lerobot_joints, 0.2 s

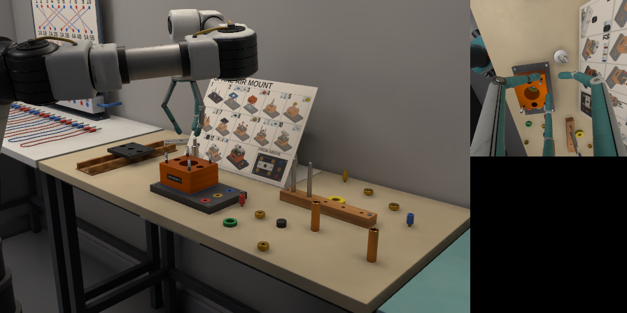R joints 105 69 -94 102 -86 95 -83, 494 -338 154, 3 -1 -100, 44 -90 2, 49, tips 0 -26 199, 26 15 199, -31 17 199. Torso joints 312. Base. Camera -829 -868 532, 91 27 -31, 28 -96 -1
{"j1.pos": 105.0, "j2.pos": 69.1, "j3.pos": -93.7, "j4.pos": 101.9, "j5.pos": -86.5, "j6.pos": 94.7, "j7.pos": -83.5, "grip.pos": 28, "thumb_x.pos": 0.0, "thumb_y.pos": -26.5, "thumb_z.pos": 199.3, "index_x.pos": 26.5, "index_y.pos": 15.4, "index_z.pos": 199.2, "middle_x.pos": -30.7, "middle_y.pos": 17.5, "middle_z.pos": 199.1, "t1.pos": 311.9, "forward.pos": 0.0, "left.pos": 0.0, "turn_left.pos": 0.0}

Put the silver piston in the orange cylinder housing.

{"j1.pos": 103.2, "j2.pos": 60.7, "j3.pos": -94.1, "j4.pos": 89.5, "j5.pos": -86.4, "j6.pos": 94.0, "j7.pos": -66.9, "grip.pos": 22, "thumb_x.pos": 0.0, "thumb_y.pos": -24.0, "thumb_z.pos": 199.3, "index_x.pos": 22.9, "index_y.pos": 13.6, "index_z.pos": 199.2, "middle_x.pos": -23.8, "middle_y.pos": 13.8, "middle_z.pos": 199.1, "t1.pos": 312.0, "forward.pos": 0.1, "left.pos": -0.1, "turn_left.pos": 0.0}
